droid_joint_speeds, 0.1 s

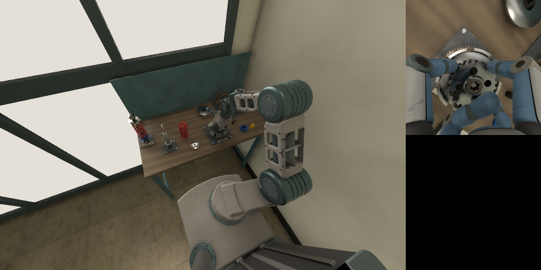R joints 101 -100 28 110 1 22 88, 488 -178 78, 33 -3 -94, 0 -100 3, 79, tips 0 -47 156, 43 0 158, 0 50 160, 24 0 98. Torso joints 574. Base. Camera 7 135 750, 54 -23 -81, -39 -92 0

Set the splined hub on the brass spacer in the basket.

[0.00, 0.01, 0.02, 0.01, -0.01, -0.03, -0.01, 0.60, 0.000, 0.000, 0.000, 0.000, 0.000, 0.000, 0.000, 0.000, 0.000, 0.000, 0.000, 0.000, 0.000, 0.000, 0.000, 0.00]
